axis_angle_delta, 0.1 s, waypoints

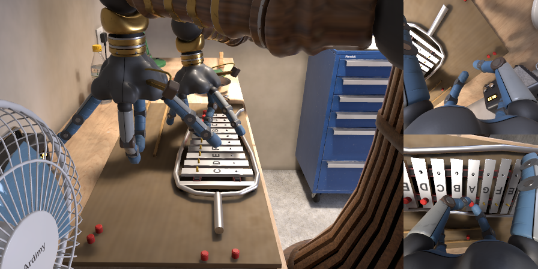R 544 20 70, -14 11 -98, 64 77 0, 10, tips 0 -13 179, 132 0 169, 0 16 180, -131 0 169. L 663 346 179, 0 -1 -100, 0 100 -1, 23, tips 0 21 179, 146 0 157, 0 -21 179, -143 0 160. Base. Camera 534 932 499, 1 -90 -44, -100 -1 0

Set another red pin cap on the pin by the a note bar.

right position: 0.1 0.0 0.1; rotation: 0.94 -0.13 0.31 0.7; gripper: 0.0; thumb: 0.0 0.2 -0.1; index: 0.0 0.0 0.0; middle: 0.0 -0.3 -0.2; ring: -0.1 0.0 -0.1
left position: 0.0 -0.1 0.0; gripper: 2.3; thumb: 0.0 0.0 0.0; index: 0.1 0.0 0.0; middle: 0.0 0.0 0.0; ring: -0.3 0.0 -0.2
base: 0.0 0.0 0.0
